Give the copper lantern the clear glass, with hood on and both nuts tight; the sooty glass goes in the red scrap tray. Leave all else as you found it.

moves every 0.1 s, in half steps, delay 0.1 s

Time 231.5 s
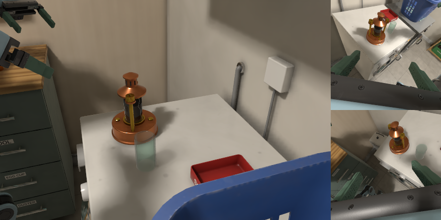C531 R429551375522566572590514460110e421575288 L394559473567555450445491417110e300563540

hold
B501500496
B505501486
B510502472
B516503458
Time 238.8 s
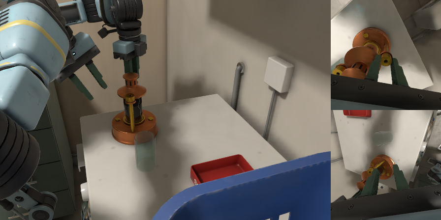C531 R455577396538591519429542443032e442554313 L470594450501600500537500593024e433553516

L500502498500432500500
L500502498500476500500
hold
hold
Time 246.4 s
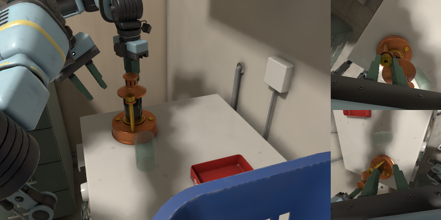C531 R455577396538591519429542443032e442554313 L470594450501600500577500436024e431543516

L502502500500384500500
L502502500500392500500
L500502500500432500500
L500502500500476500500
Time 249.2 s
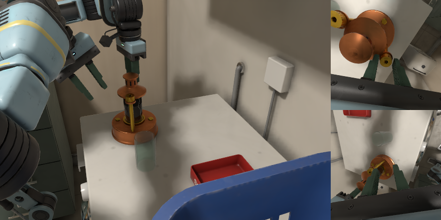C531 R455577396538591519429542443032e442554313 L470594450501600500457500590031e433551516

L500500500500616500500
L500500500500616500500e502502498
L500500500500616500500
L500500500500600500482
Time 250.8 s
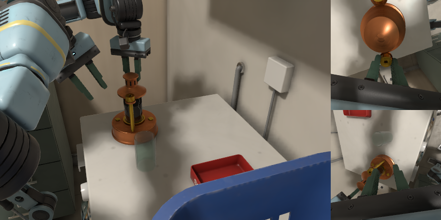C531 R455577396538591519429542443032e442554313 L470594450501600500402501519024e432550517

L500500500500382500500e498488500
L502500500500382502500
L502500500500382502500
L502500500500384500500e498484498
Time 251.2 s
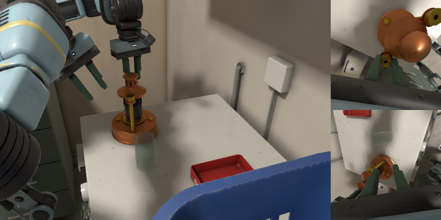C531 R455577396538591519429542443032e442554313 L470594450501600500423501436024e432548517

L502500500500384500500
L502500500500384500500
L502500500500382500500
L502500500500384500500
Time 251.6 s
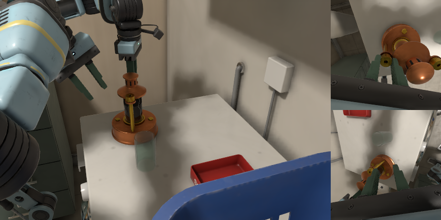C531 R455577396538591519429542443032e442554313 L470594450501600500500500400024e432545516

L502500500500384500500e498484498
L502500500500384500500
L502500500500382500500
L502502500500382500500
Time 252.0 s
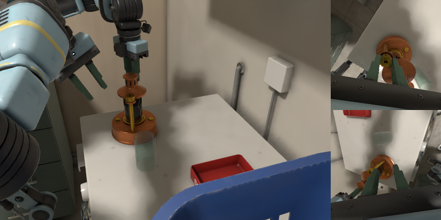C531 R455577396538591519429542443032e442554313 L470594450501600500577499436024e431542516

L500502500500384500500
L500502500500400500510e497484496
L500502500500480500507
L500500500500568500500
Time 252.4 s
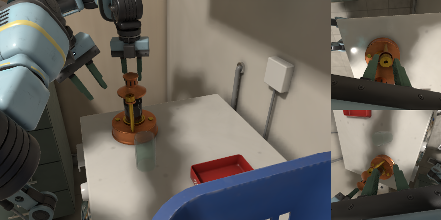C531 R455577396538591519429542443032e442554313 L471594450501600500600499505034e431540516

L500500500500608500500
L502500500500616500500
L500500500500618500500
L500500500500618500500e500506502
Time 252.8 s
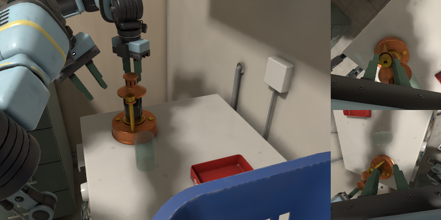C531 R455577396538591519429542443032e442554313 L471594450501600500574500432031e431543516

L500500500500616500500
L500500500500616500500
L500500500500616500500
L500500500500618500500
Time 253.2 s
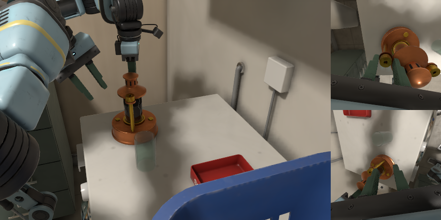C531 R455577396538591519429542443032e442554313 L470594450500600500495500400031e432545516

L500500500500618500500
L500500500500616500500e500508502
L500500500498616498500
L500500500498616500500
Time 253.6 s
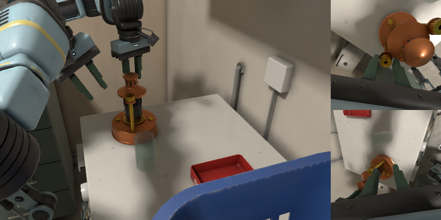C531 R455577396538591519429542443032e442554313 L471594450501600500420501440031e432548516

L500500500500616500500
L500500500500616500500e502502498
L500500500500616500500
L500500500500618498500
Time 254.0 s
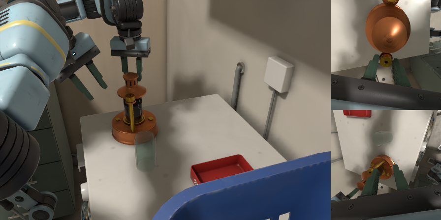C531 R455577396538591519429542443032e442554313 L470594450500600500403500524031e433549516

L500500500500616498500
L500500500500616500500
L500500500500616500500
L500500500500616500500e502502498
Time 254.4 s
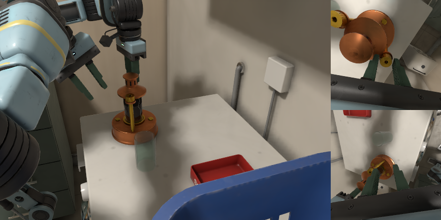C531 R455577396538591519429542443032e442554313 L470594450501600500456500590031e433552516

L500500500500618500500
L500500500500616500500
L500502500500616500500
L500500500500608500500
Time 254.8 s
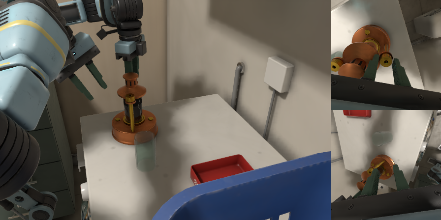C531 R455577396538591519429542443032e442554313 L470594450500600500542500591031e433553516

L500500500500566500500
L500500500500524500500
hold
hold
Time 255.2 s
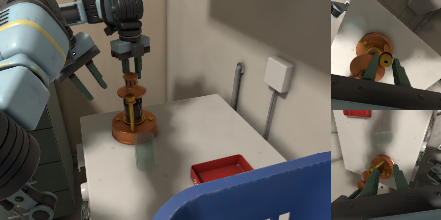C531 R455577396538591519429542443032e442554313 L470594450500600500575500566031e433554516

L500500500500450500482e497490505
L500500500500402500500
L500500500500384500500
L500500500500384500500
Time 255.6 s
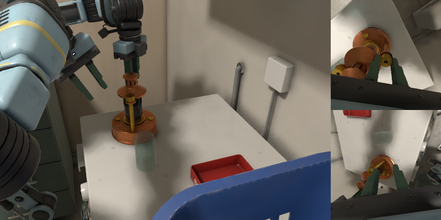C531 R455577396538591519429542443032e442554313 L471594450501600500537500593024e433553516

L500500500500384500500
L500500500500382500500e498488500
L500500500500382502500
L500500500500384502500
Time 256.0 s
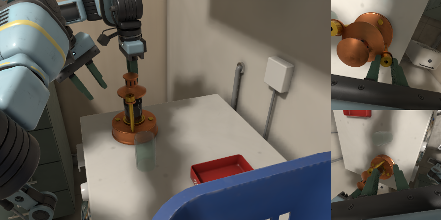C531 R455577396538591519429542443032e442554313 L471594450501600500451501587024e433552516

L500500500500386500500
L500500498500384500500e500488498
L500500498500384502500
L500500498500382502500
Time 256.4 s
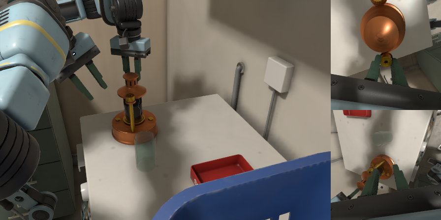C531 R455577396538591519429542443032e442554313 L470594450501600500402501519024e432550517

L500500498500382502500
L502500498500384502500e498488500
L502500498500384502500
L502500498500384500500
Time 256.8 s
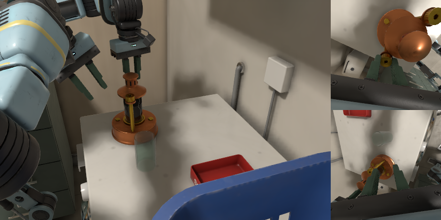C531 R455577396538591519429542443032e442554313 L470594450501600500423501436024e432548517

L502502498500384500500
L502502500500382500500e498484498
L502502500500384500500
L502502500500384500500
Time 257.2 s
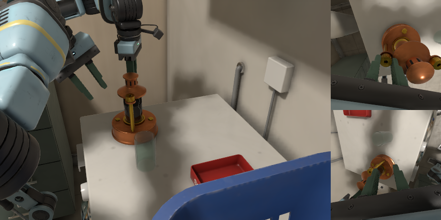C531 R455577396538591519429542443032e442554313 L470594450501600500500500400024e432545516

L502502500500384500500
L502502500500384500500
L502502500500382500500e498484498
L502502500500382500500
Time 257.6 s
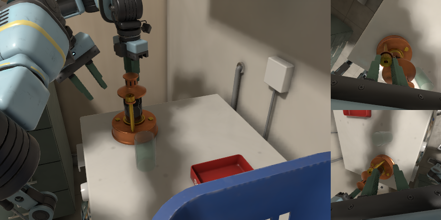C531 R455577396538591519429542443032e442554313 L470594450501600500577500436024e431543516

L502502500500382500500
L502502500500398500510
L500502500500482500507
L500502500500570500500
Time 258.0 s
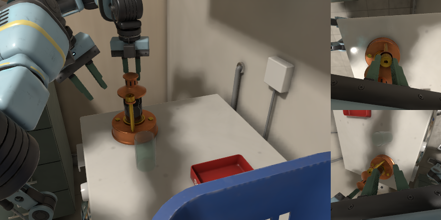C531 R455577396538591519429542443032e442554313 L470594450501600500600499505030e431540516

L500500502500608500500e502510502
L500498502500614500500
L500500500500616500500
L500500498500618500500
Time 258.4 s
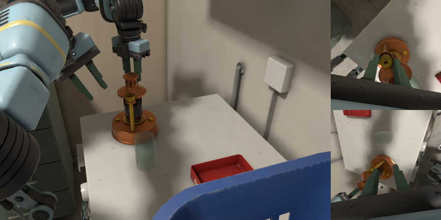C531 R455577396538591519429542443032e442554313 L470594450501600500574500433031e431543516

L500500500500618500500e500506502
L500500500500616500500
L500500500500616500500
L500500500498616500500
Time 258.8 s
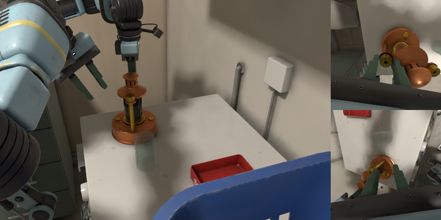C531 R455577396538591519429542443032e442554313 L470594450501600500495501400031e432545516

L500500500498616500500
L500502500500616498500e500508502
L500500500500616498500
L500500500500616500500
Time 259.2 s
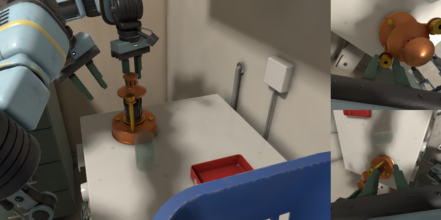C531 R455577396538591519429542443032e442554313 L470594450501600500420501440031e432548516

L500500500500618500500
L500500500500616500500e502502498
L500500500500616500500
R500500500 L500500500500616500500
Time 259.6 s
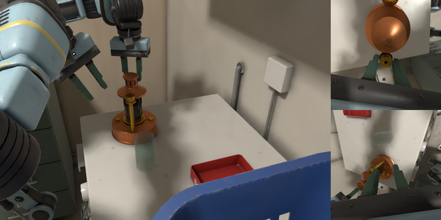C531 R455577396538591519429542443032e442554313 L470594450500600500403500524031e433549516

L500500500500616500500
L500500500500616500500
L500500500500616500500
L500500500500618500500e502504498
